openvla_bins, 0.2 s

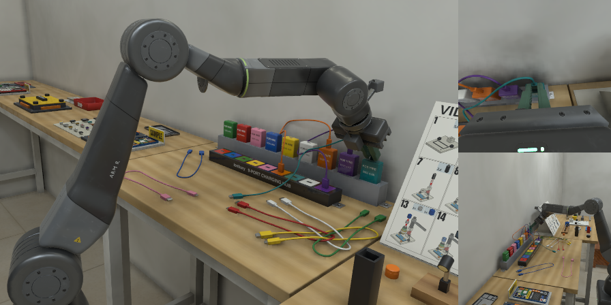R 334 2 935, 49 55 67, 68 24 -70, 11. Base. Camera 385, 4 -95 -29

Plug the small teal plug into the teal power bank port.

128 128 128 128 128 128 70 128 128 128
